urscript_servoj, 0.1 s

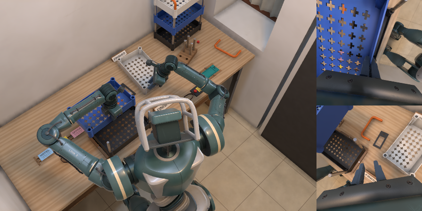R joints 59 43 -40 106 79 -92 -11, 498 -160 914, 25 43 -87, 87 -49 0, 27. L joints 106 35 -89 113 106 -94 6, 380 99 948, 0 0 -100, -96 -28 0, 3. Torso joints 280. Base. Camera -447 294 2317, 48 -26 -84, -46 -89 1
servoj([1.0253, 0.7486, -0.6995, 1.8498, 1.3767, -1.6058, -0.1839]) # right
rq_move(192) # right
servoj([1.8490, 0.6035, -1.5478, 1.9762, 1.8523, -1.6493, 0.0995]) # left
rq_move(249) # left
set_torso([0.280])
set_base([0.000, 0.000, 0.0000])

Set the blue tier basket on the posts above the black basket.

servoj([1.8588, 0.4888, -1.5240, 2.0249, 1.8789, -1.6247, 0.2488]) # left
rq_move(255) # left
set_base([0.000, 0.000, 0.0001])
